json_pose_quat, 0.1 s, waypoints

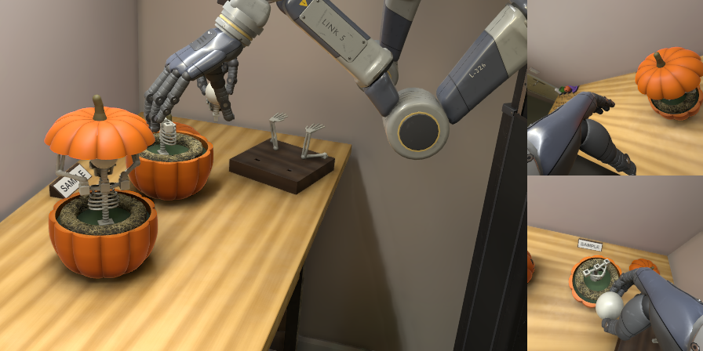R 430 -373 241, 7 35 -93, 58 -78 -25, 43, tips 15 17 124, 24 74 125, 7 75 125, -10 43 56, -22 42 51. L 591 24 340, 0 0 -100, -100 0 0, 96, tips 15 12 123, 21 -106 124, 4 -106 125, -13 -107 122, -28 -104 102. Base. Camera 856 1024 737, -33 -84 -43, -94 33 6
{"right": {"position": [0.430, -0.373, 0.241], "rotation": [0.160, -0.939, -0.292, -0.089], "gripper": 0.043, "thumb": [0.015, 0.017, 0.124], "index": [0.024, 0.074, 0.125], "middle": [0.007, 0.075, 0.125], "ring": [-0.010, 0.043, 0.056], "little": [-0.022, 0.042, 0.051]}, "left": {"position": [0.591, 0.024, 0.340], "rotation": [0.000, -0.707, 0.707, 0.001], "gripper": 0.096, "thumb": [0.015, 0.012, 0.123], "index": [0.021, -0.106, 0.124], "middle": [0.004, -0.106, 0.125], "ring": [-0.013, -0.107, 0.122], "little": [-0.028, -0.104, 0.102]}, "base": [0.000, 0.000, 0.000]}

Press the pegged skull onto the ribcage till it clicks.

{"right": {"position": [0.471, -0.383, 0.253], "rotation": [0.138, -0.980, -0.073, -0.121], "gripper": 0.028, "thumb": [0.018, 0.048, 0.116], "index": [0.022, 0.057, 0.121], "middle": [0.005, 0.060, 0.120]}, "left": {"position": [0.591, 0.024, 0.341]}}
